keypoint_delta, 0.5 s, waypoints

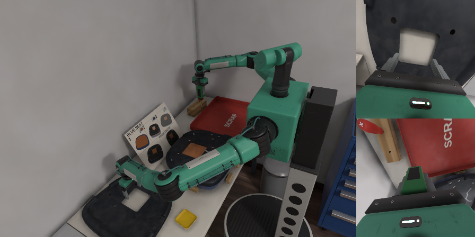R 85 867 1601, 0 100 1, 79 0 -61, 42. L -353 1058 880, 0 100 0, -56 1 -83, 88. Base. Camera 1877, -5 56 83, 100 10 0

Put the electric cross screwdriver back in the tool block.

R444500629508499493492499505 L500501500 B500500500
